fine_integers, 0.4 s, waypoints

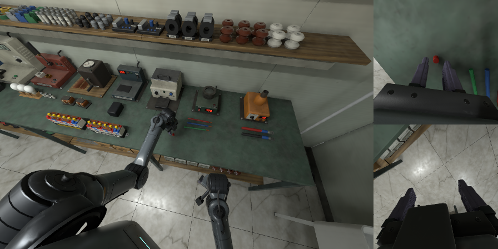R 321 -24 1022, 0 0 -100, 0 -100 0, 94. L 481 379 940, 0 0 -100, 100 -7 0, 32. Base. Camera 214 41 1748, 40 31 -86, 60 -80 0
32079,-2403,102192,31411,0,14,9400,48102,37927,94025,-22997,-21360,2,3165,0,0,0

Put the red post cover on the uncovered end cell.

32046,-2392,102186,31417,-1,1,9400,48295,37783,90438,-23158,-21242,-55,3165,-8,-2,0
